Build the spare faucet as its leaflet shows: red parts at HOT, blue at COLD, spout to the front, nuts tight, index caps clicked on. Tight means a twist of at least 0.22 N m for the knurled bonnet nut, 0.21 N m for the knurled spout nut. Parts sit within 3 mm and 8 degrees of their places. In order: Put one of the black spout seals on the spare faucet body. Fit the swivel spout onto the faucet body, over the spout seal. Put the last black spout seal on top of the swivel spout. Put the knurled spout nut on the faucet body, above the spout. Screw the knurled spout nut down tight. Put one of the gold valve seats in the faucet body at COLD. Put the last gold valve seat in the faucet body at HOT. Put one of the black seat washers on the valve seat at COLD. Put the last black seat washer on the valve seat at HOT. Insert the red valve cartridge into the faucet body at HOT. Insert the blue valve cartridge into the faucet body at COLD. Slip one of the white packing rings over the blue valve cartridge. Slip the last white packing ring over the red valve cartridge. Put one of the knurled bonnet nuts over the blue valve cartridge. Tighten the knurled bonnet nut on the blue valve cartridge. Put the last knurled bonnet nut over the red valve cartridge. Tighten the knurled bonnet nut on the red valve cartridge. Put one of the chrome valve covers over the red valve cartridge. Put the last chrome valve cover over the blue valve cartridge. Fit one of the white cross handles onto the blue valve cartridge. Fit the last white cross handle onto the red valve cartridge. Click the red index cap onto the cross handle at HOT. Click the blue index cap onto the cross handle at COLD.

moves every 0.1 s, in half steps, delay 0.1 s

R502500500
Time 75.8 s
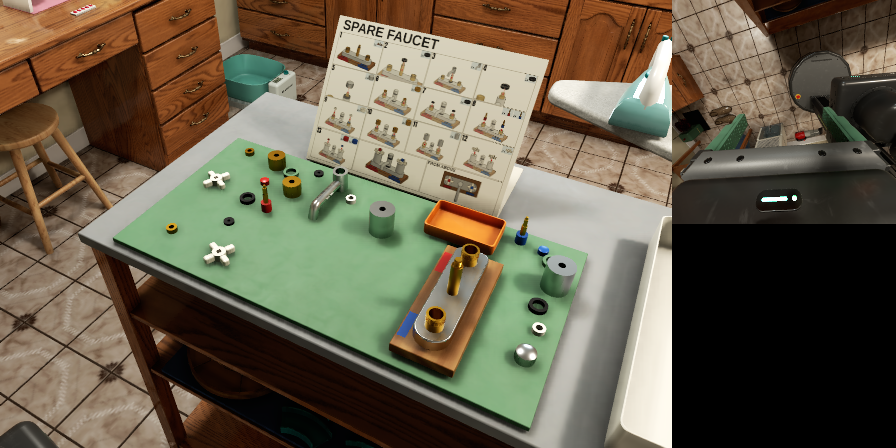C541 R367607375500600500577500437110e409507304

B504498502
B516493508
B531486515
B542481520
B548478523
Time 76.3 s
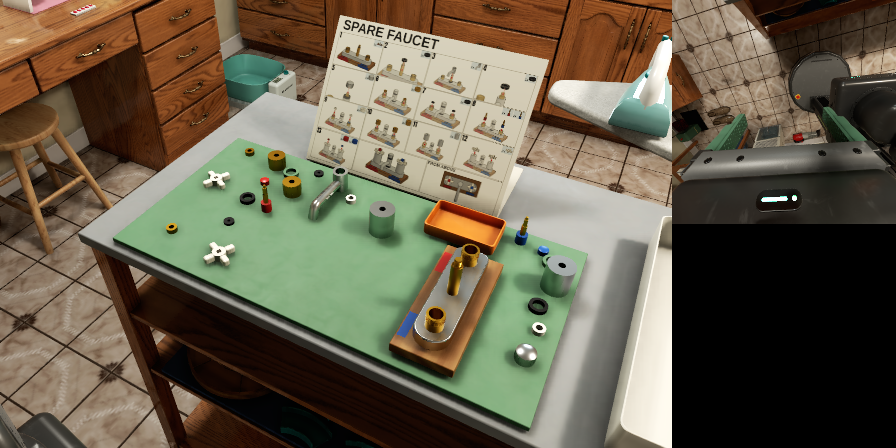C541 R373607379500600500579500439110e415507308

B547478523
B541481520
B529487514
B514494507
hold
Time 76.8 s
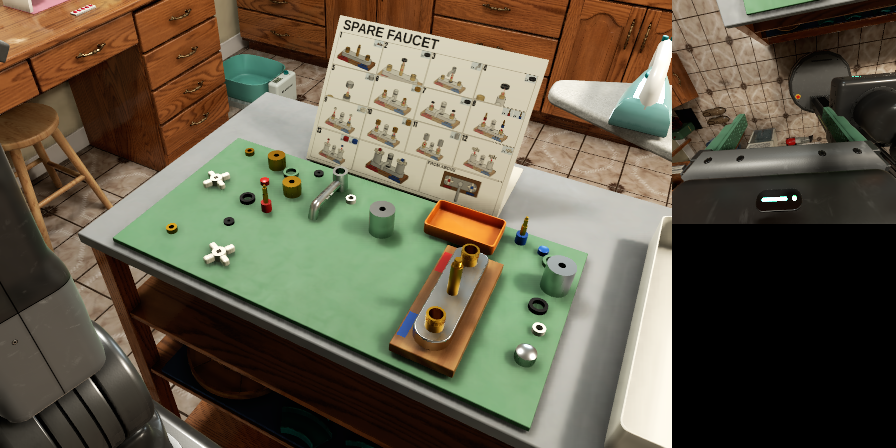C541 R389607388500600500583500445110e436507320

hold
hold
hold
R519506521500510500500
R536514542500522500500
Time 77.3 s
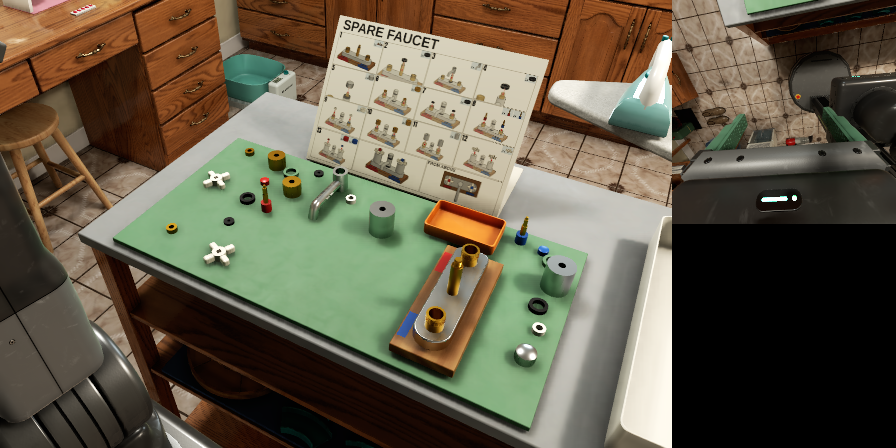C541 R388607388500600500583500444110e436507320

R554528562500532500500
R562542574500536500460
R566550578500538500460
R566552576502538500460
R566552576502538498500
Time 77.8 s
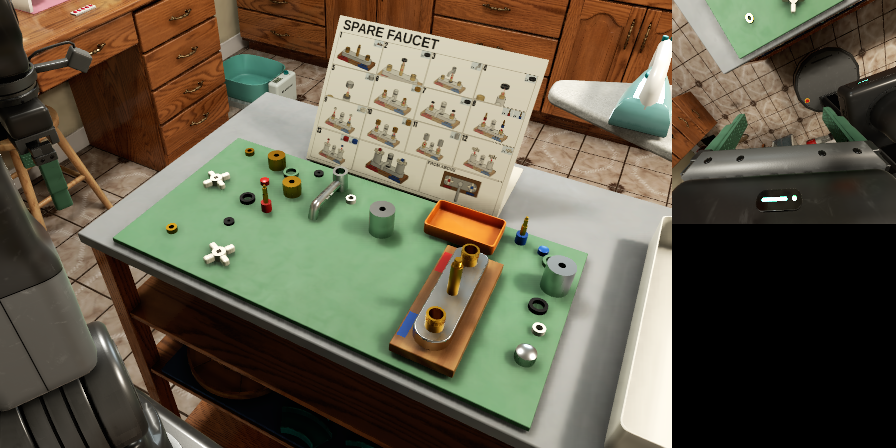C541 R403617406500600499562500421110e430508331

R564554576502538498460
R564556576502538498461
R564556576502538500500
R564556574500538500500
R564556574500538498500
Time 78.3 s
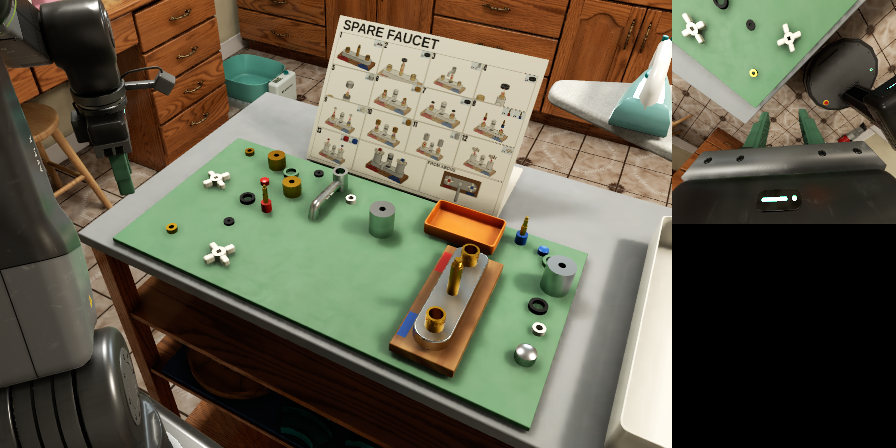C541 R420632426499600499530500405042e425513353

R562556574502536498500
R562558574502536498500
R562558574502538498500
R562560574502538500500
R562560572502538500500
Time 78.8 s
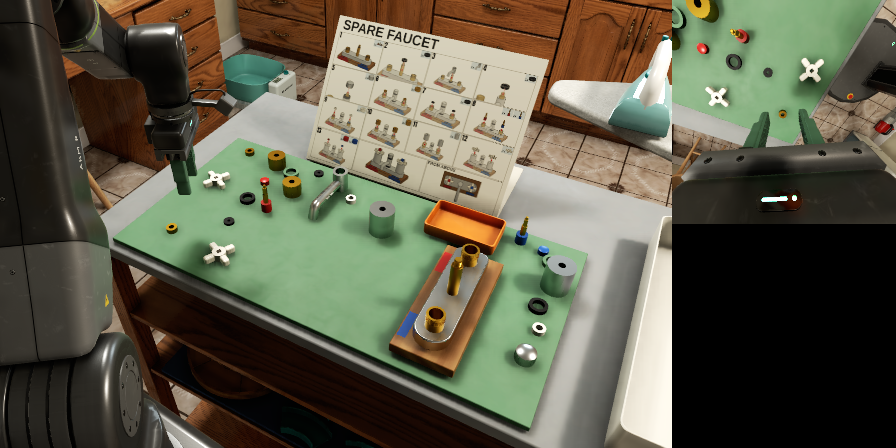C541 R439650448500600499492499400042e430527383

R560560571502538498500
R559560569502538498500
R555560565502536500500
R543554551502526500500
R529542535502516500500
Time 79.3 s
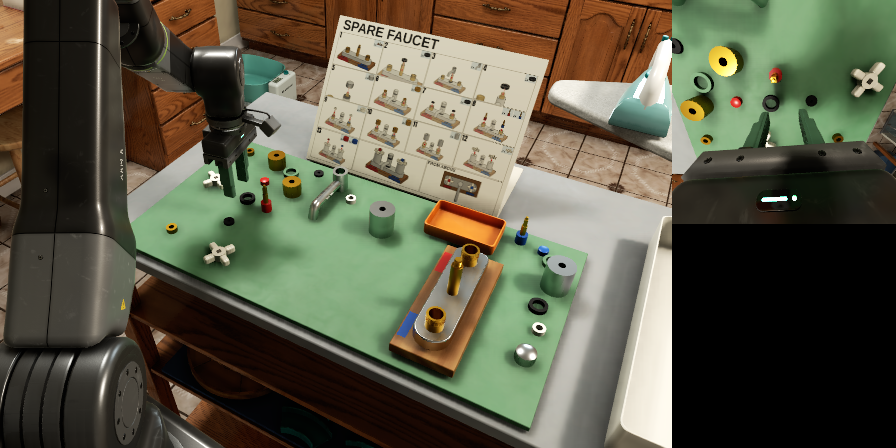C541 R453665465499600500463499407042e436540399

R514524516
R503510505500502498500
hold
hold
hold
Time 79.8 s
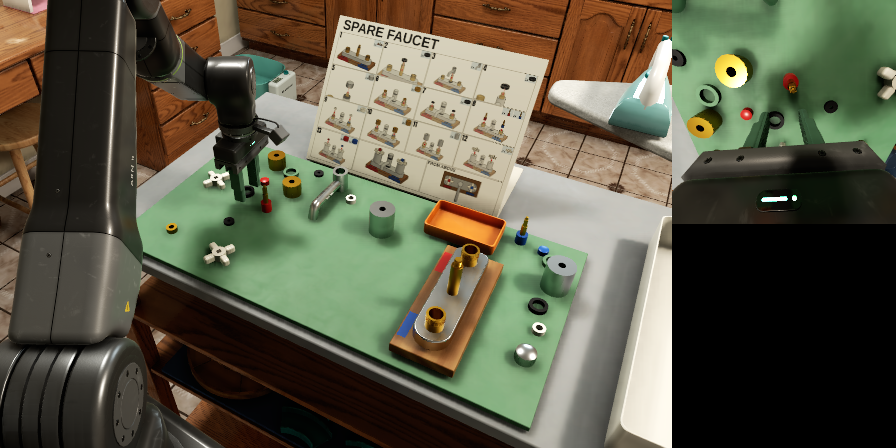C541 R456670468500600499458500409042e438546404

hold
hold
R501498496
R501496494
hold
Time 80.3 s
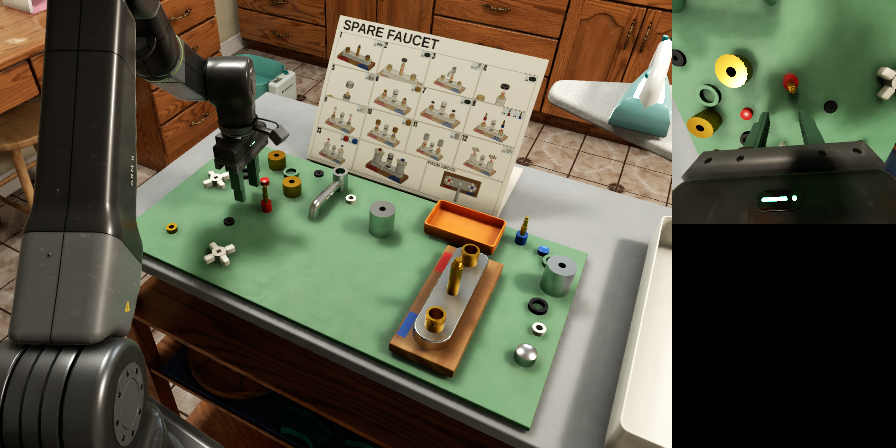C541 R456670468500600500458500409042e438546404

hold
hold
R496486516502504500500
R492474539502506500500
R486482567500508502500
R484498583500510502500
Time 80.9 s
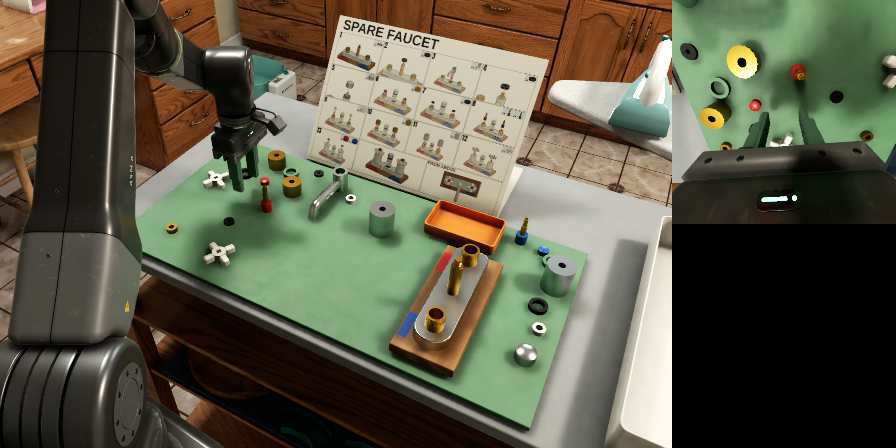C541 R454667474500600500455500411042e437547405

R486510573
R489512549502504500500
R495510523
R499506506
hold
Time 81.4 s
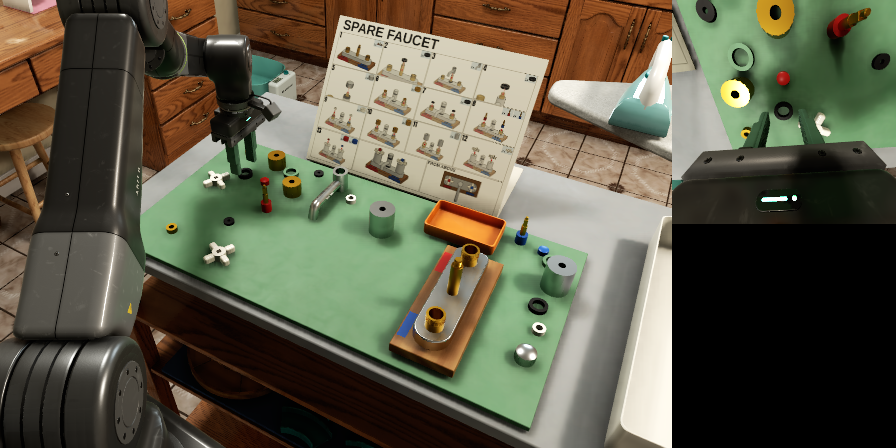C541 R452670488499600500451500413042e436558413

hold
hold
R500502498
R500508498
R501516496
R501518496
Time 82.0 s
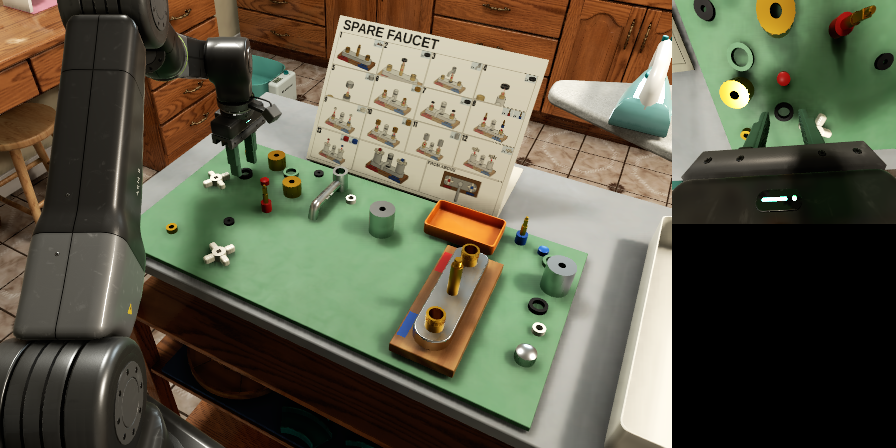C541 R452671488499600500451500413042e436559413

R500514498
R500508498
hold
hold
R500498498500500500483
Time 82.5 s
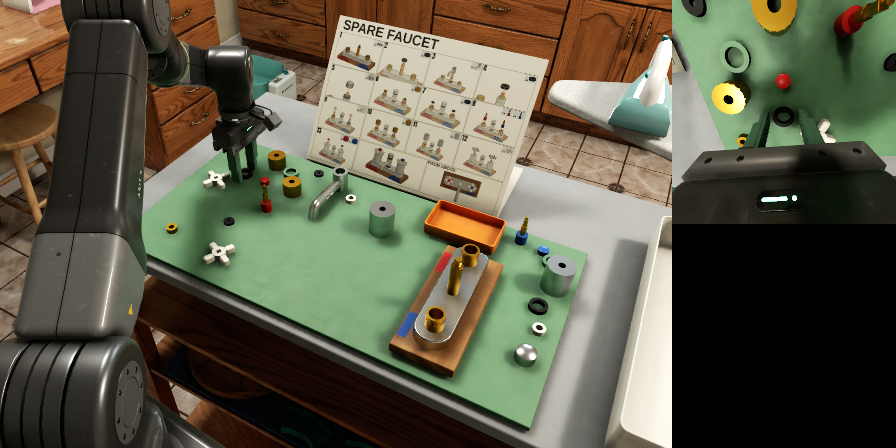C541 R452674488499600500451500413042e436561414

hold
hold
hold
hold
hold
R514474486
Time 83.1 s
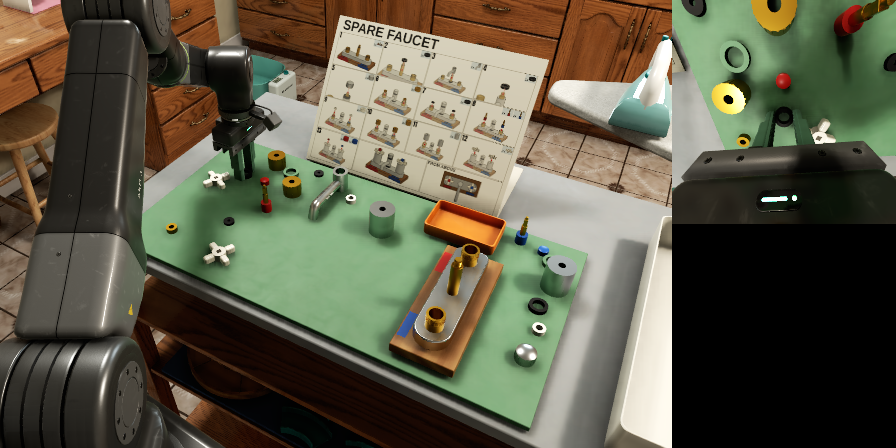C541 R452674488499600500451500413025e436561414

R528452472
R547444452
R564448436
R573454426
R576460424
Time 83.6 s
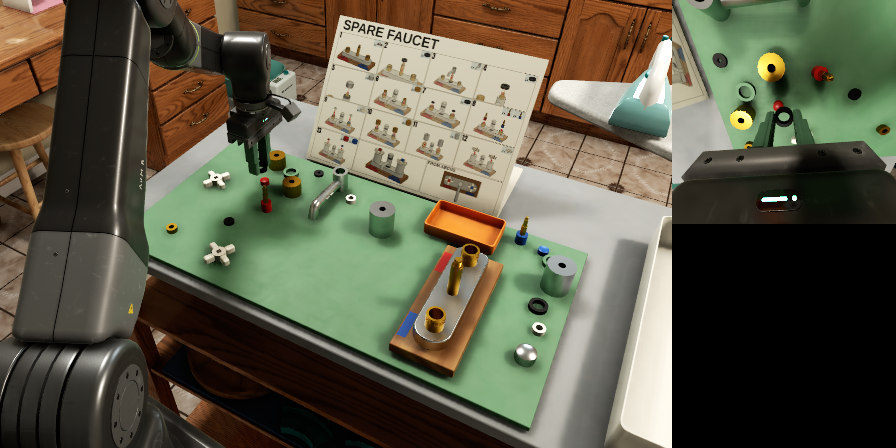C541 R463663477499600501451500413025e441550407

R578464424
R578466422
R578470422
R578472422
R580472423
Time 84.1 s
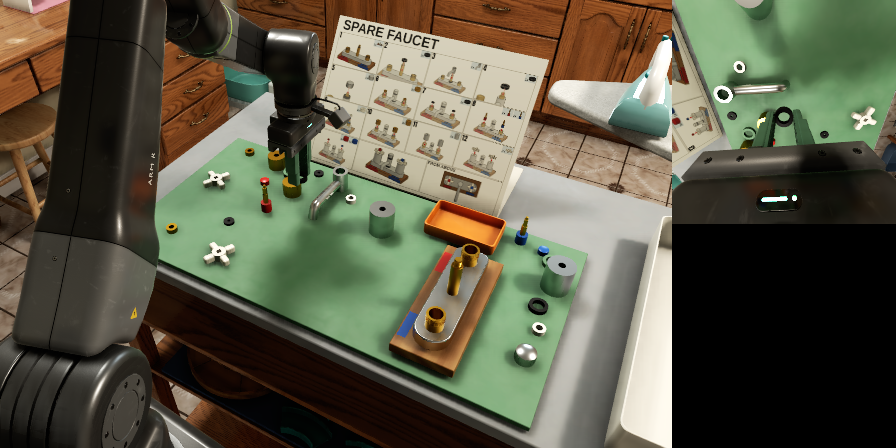C541 R484654456499600501451500413025e452537393

R580474421
R578476420
R578478422
R580478423
R580480421
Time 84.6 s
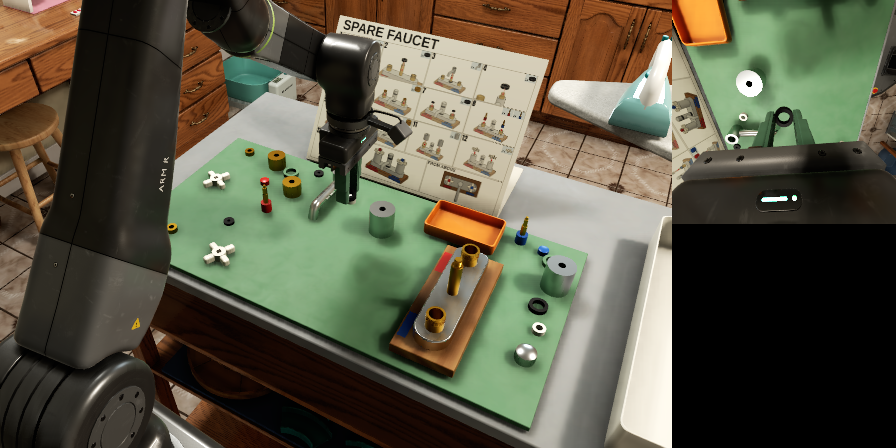C541 R505648435499600501451500413025e462529381

R578480420
R578484420
R578484422
R578486422
R578488422
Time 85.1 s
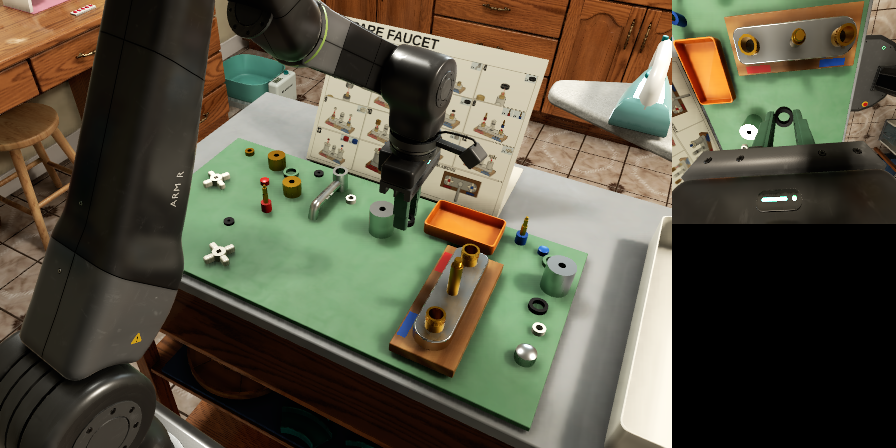C541 R527643414499600501451500413025e471525369

R576492424
R561500438
R542506458
R519508479
R505506493
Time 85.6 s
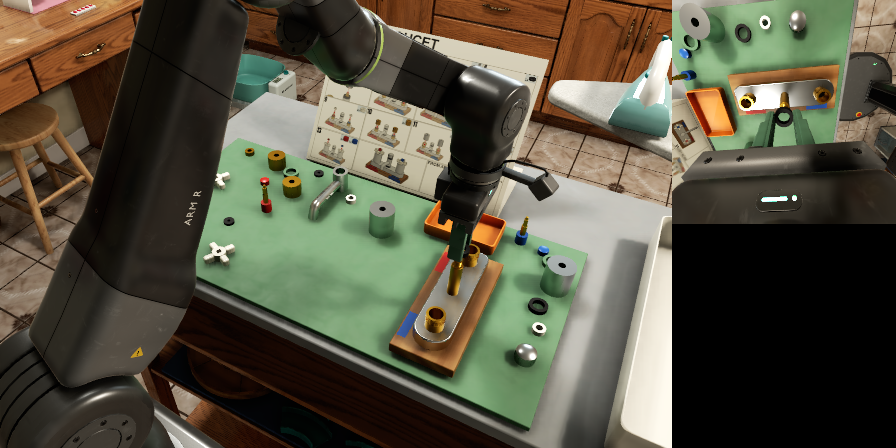C541 R543643398499600501451500413025e481526362

R498504498
hold
hold
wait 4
R496500501
hold
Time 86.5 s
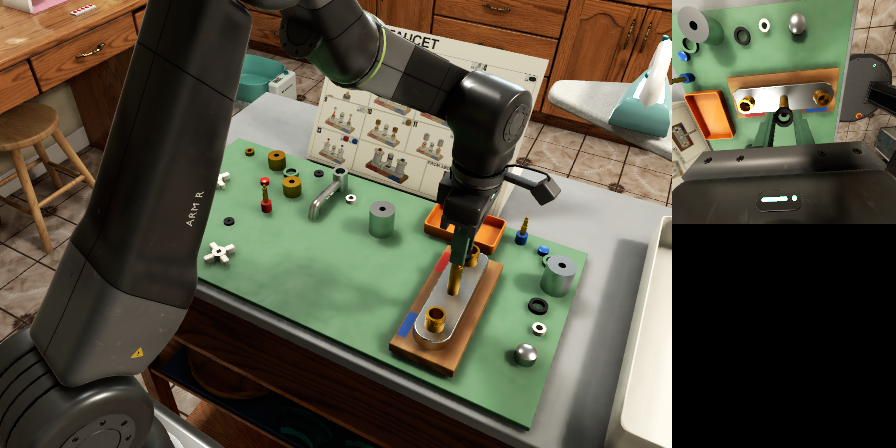C541 R543644398499600500451500413025e481526363

hold
hold
R498506498
R496514499
R496518499
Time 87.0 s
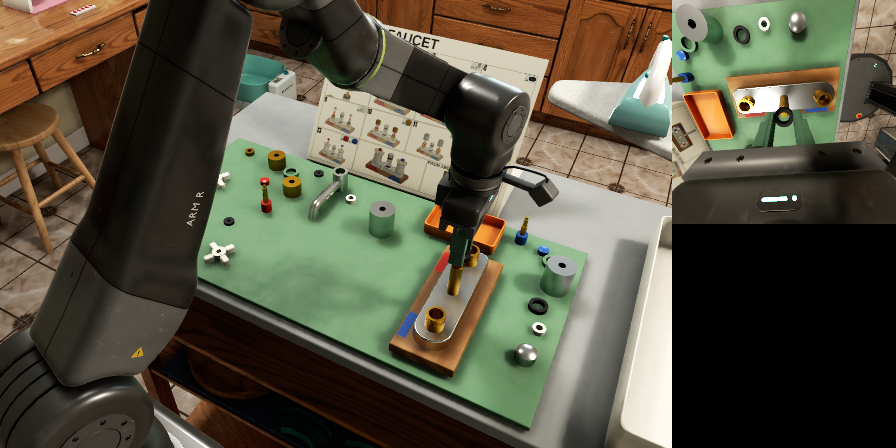C541 R543645398499600500451500413025e482526363

R498518500
R498514500
R498510500
R498508500
R500508498
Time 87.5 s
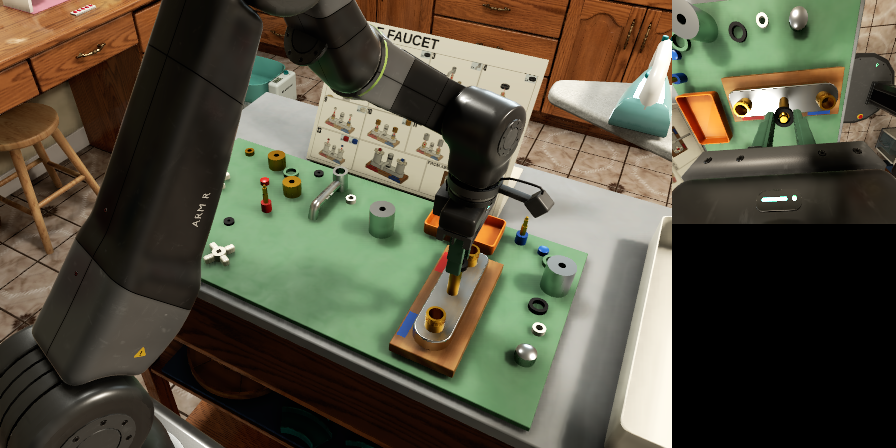C541 R542650398499600500451500413027e483528365

hold
R498500500500500500497
hold
hold
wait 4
R498508498
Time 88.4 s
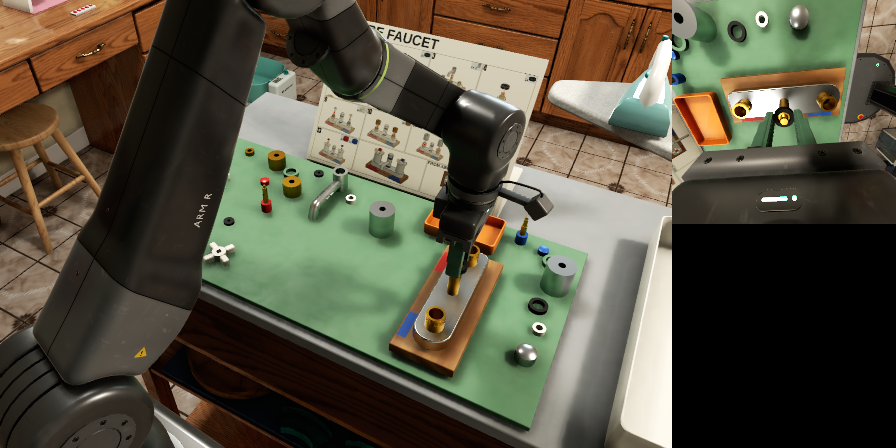C541 R543651398499600500451500413028e484529365

R498520498
R498534498
R498540500
R498538500
R498534500
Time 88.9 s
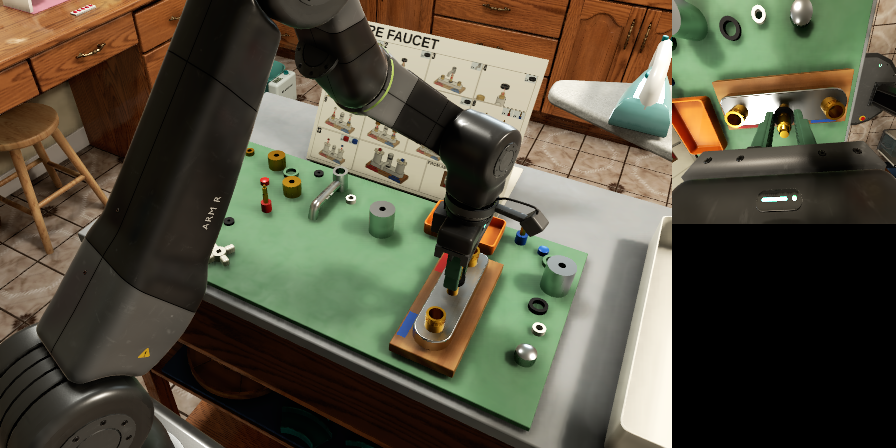C541 R543658398499600500451500413028e487532368

R498524498
R498514498
R498506498
R498502500500500500512
R498500500
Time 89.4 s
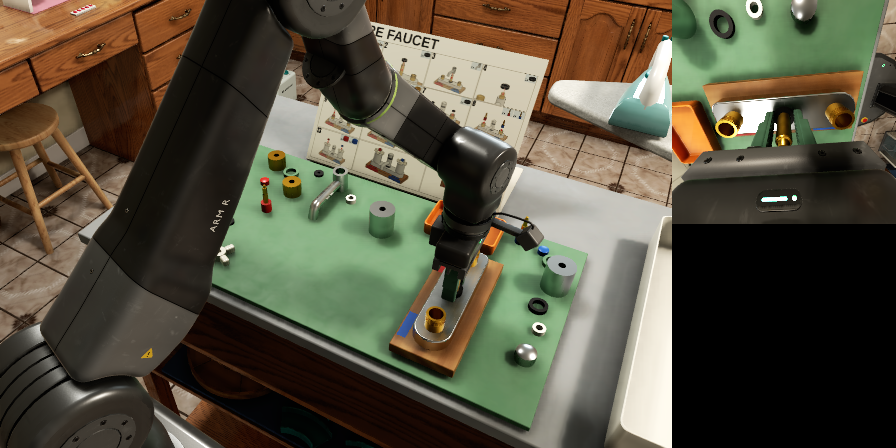C541 R543664398499600500451500413028e489535370

hold
hold
hold
hold
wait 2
R498484500
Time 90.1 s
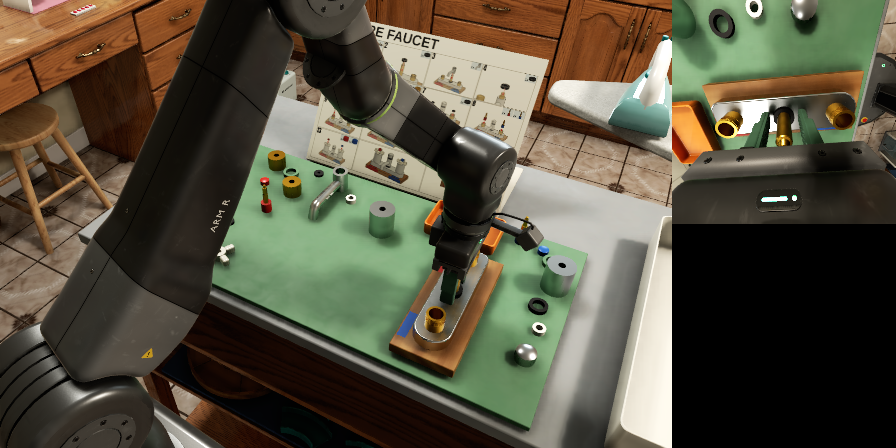C541 R543664398499600500451500413040e489535370

R498466500
R498446498
R498436500
R495430503
R492432511500498500500
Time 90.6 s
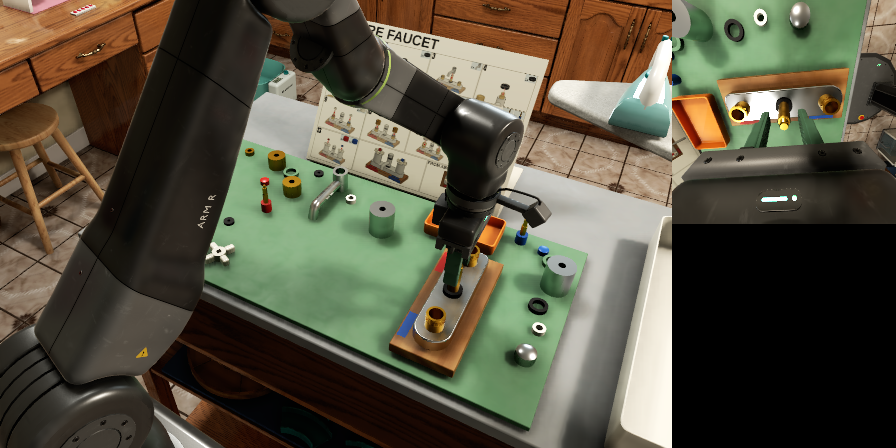C541 R542652398499600500451500413040e485530366

R481452532500488498500
R468476552500478498500
R463492563500470500500
R462498565502464500504
R463502563502462498500
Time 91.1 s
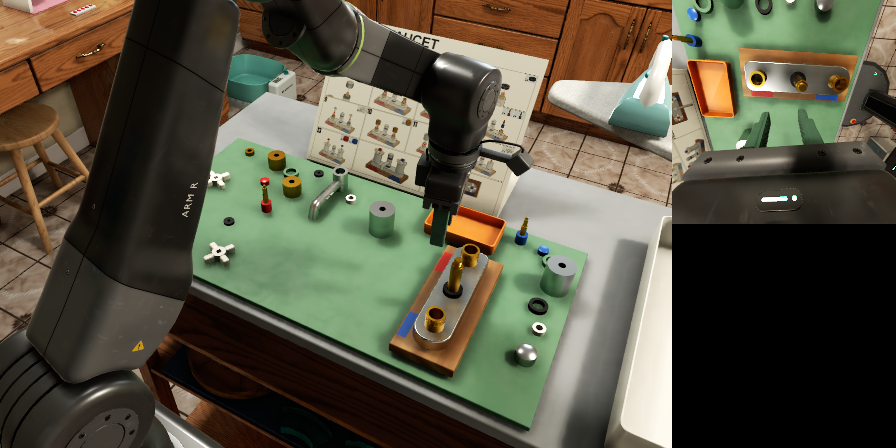C541 R536643410500600500468500405040e478527367

R461506563502462498500
R463508563502464500500
R463510563502464500500
R463510563502462498500
R463510563500462498500
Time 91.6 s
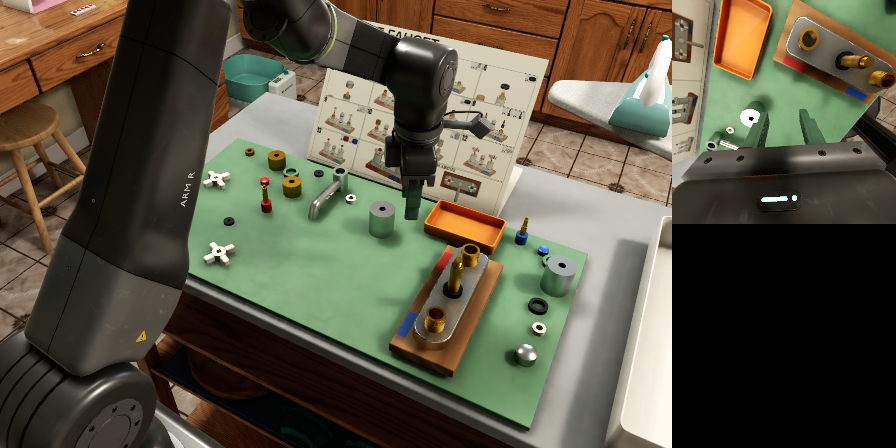C541 R526645428500600502502502400044e473530375

R463512561500462498500
R463514561502462498500
R465514564502464498500
R465514562502464498500
R465514562502462498500
